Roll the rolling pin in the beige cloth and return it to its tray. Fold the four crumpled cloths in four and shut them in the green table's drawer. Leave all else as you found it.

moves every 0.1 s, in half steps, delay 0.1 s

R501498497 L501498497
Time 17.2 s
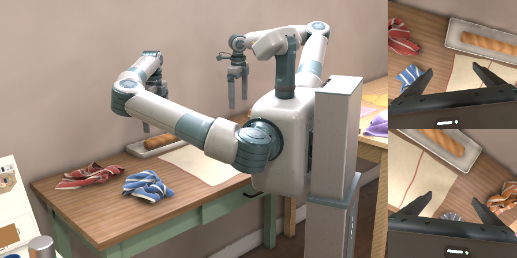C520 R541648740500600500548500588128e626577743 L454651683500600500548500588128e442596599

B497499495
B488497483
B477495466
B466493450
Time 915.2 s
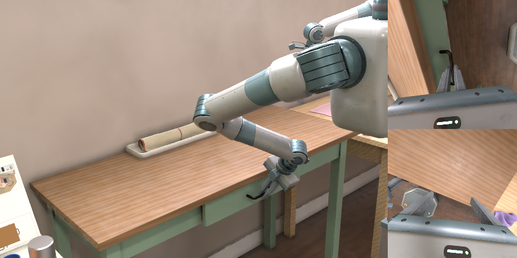C520 R609636711494600506558498581119e694543706 L554710640464583543553556436011e506611597

L483496518e489512480
L483496518e489512480
L483496518e489510480
L481494519506504504500
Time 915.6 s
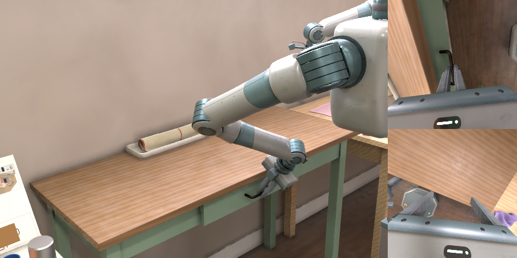C520 R609636711494600506558498581119e694543706 L552710642464583543552556436011e505613594

L483494518
L483494518
L483494518
L480494521
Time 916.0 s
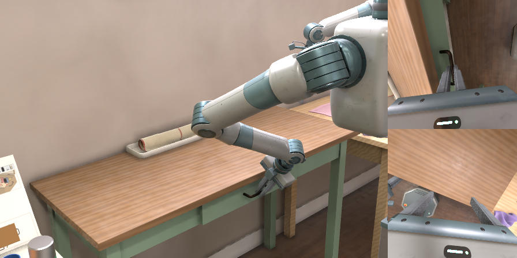C520 R609636711494600506558498581119e694543707 L551710643464582544552557436011e504614592

L476494525
L499500498500500500500
hold
hold
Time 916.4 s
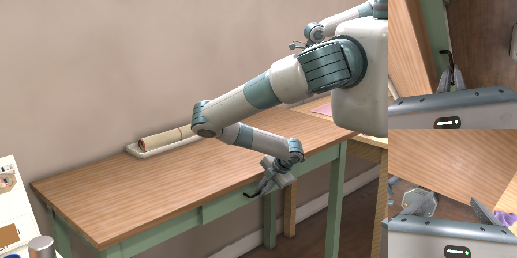C520 R610636711494600506558498581119e694543706 L551710643465583543553556436011e504614592

hold
hold
L498500501
L501498497500500500500
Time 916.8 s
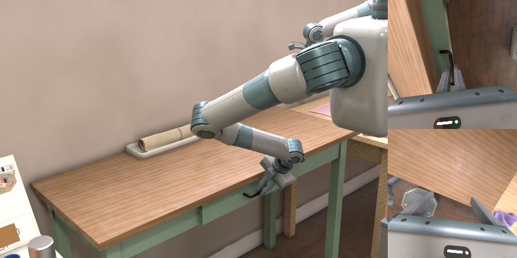C520 R609636712494600506558498581119e694543707 L551710643464583543553556436011e504615591

hold
hold
hold
L501498496500500500515
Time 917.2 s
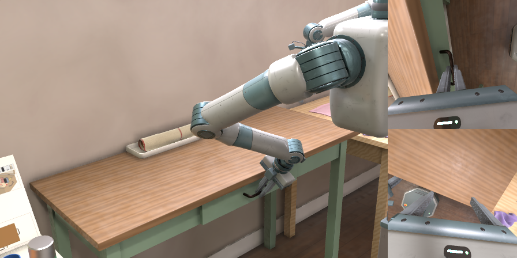C520 R609636712494600506558498581119e694543707 L551710643464583543553556436011e504615591

hold
hold
L499498498
hold
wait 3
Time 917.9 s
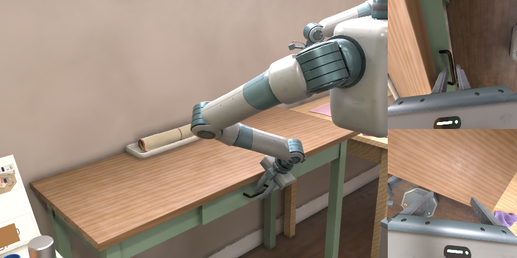C520 R609636712494600506558498581119e694543706 L552710643464583543553556436026e504615591

L500496500
hold
L498496501501500502500
L499498498
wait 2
